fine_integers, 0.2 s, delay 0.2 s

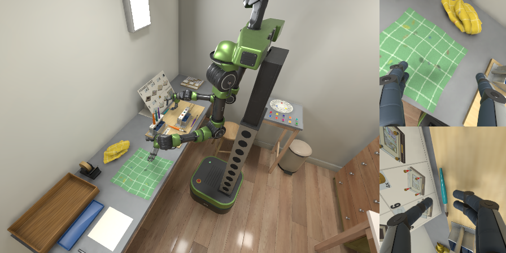R 612 -64 887, 47 15 -87, -88 -2 -48, 39, tips 0 -28 146, 12 28 146, -12 28 146. L 400 461 951, 47 16 -87, 54 -83 13, 126, tips 0 75 145, 12 -74 147, -12 -74 147. Base. Camera -166 1011 1906, 33 -64 -69, -87 -50 4
61153,-6388,88684,-19382,18319,-3375,3892,0,-2828,14564,1152,2771,14612,-1151,2778,14644,39953,46071,95055,-28820,-9037,-8065,12610,0,7518,14543,1152,-7408,14653,-1152,-7408,14653,0,0,0

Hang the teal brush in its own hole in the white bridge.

61969,-5806,88260,-19910,18978,-2945,2590,0,-1627,14163,1151,1971,14412,-1151,1878,14444,39956,46068,95054,-28814,-9030,-8059,12610,0,7519,14542,1152,-7410,14652,-1152,-7410,14652,1,-3,0
